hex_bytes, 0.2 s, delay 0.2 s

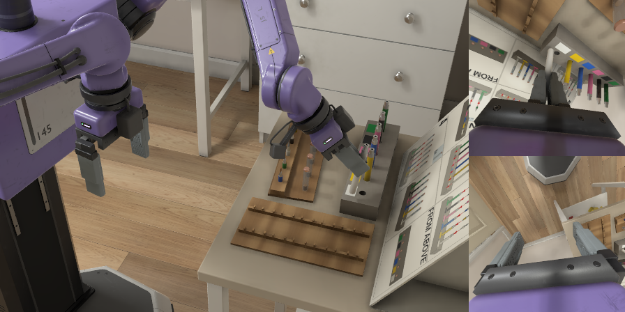R -178 620 744, 0 100 0, 52 0 85, 94. L 219 744 894, 65 76 -6, -5 12 99, 11. Base. Camera 856, 0 63 78, 100 1 0

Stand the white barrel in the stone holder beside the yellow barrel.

8008008008008008000007FB81281B80F78E86EFFF800800800
